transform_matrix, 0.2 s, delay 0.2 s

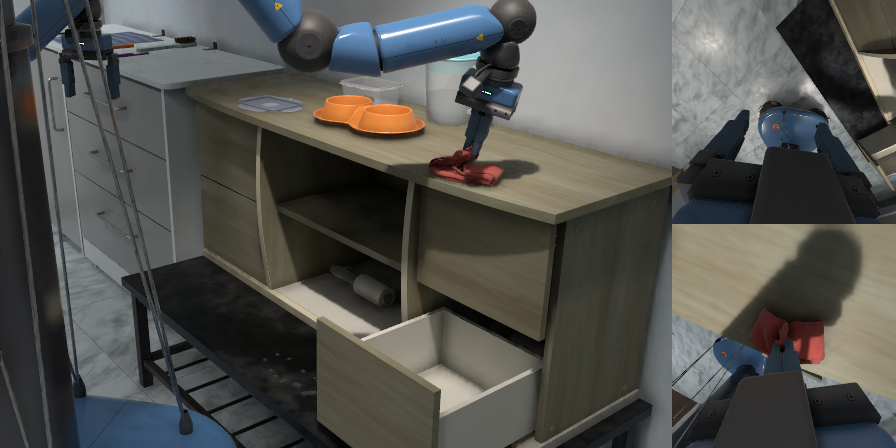R 258 -679 510, 17 21 -96, -16 -96 -24, 4. L 488 153 515, 0 0 -100, 0 -100 0, 94. Base. Camera -1096 -728 878, 91 19 -36, 21 -98 0
right matrix: 0.972 -0.163 0.170 0.258 -0.198 -0.956 0.215 -0.679 0.128 -0.242 -0.962 0.510; gripper: 0.004
left matrix: 1.000 0.000 0.000 0.488 0.000 -1.000 0.000 0.153 0.000 0.000 -1.000 0.515; gripper: 0.094
base: 0.000 0.000 0.000

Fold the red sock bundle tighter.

right matrix: 0.996 -0.085 0.040 0.248 -0.093 -0.937 0.335 -0.699 0.009 -0.338 -0.941 0.496; gripper: 0.000
